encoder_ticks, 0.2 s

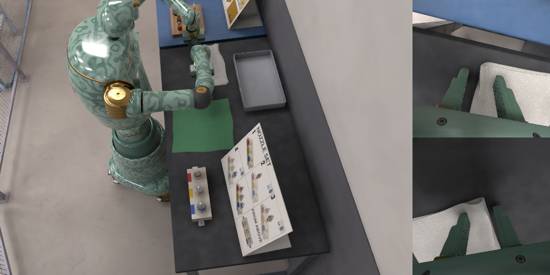R joints 88 2 -99 90 109 -96 29, 405 60 14, 0 0 -100, -100 -1 0, 34. L joints 72 66 -82 122 102 -98 -3, 389 292 14, 1 -1 -100, 100 0 1, 36. Torso joints 314. Base. Camera 352 -1054 1402, 2 50 -87, 99 -12 -4
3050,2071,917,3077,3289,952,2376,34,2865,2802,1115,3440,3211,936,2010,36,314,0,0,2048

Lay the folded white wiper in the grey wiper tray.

3045,2069,919,3063,3292,952,2358,19,2867,2794,1115,3425,3218,933,2003,19,314,0,0,2048
